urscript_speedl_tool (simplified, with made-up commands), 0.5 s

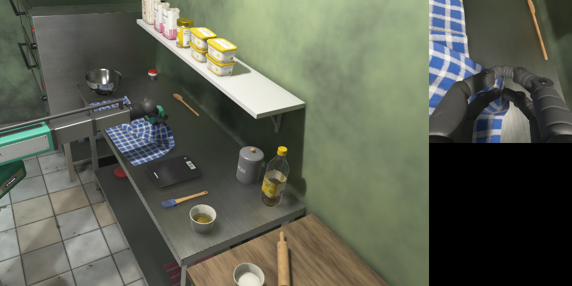R -195 941 1569, 12 66 75, 80 -51 33, 0, tips 18 -3 147, 18 7 147, -18 8 145, -18 -7 145. Camera 1039, 5 56 83, 100 -9 0

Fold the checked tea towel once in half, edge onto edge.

speedl(in_tool([-0.012, -0.049, -0.168, 0.00, 0.56, -0.62]), a=5)
rq_move(255)
set_thumb([0.000, 0.000, 0.000])
set_index([0.000, 0.000, 0.000])
set_middle([0.000, 0.000, 0.000])
set_ring([0.000, 0.000, 0.000])
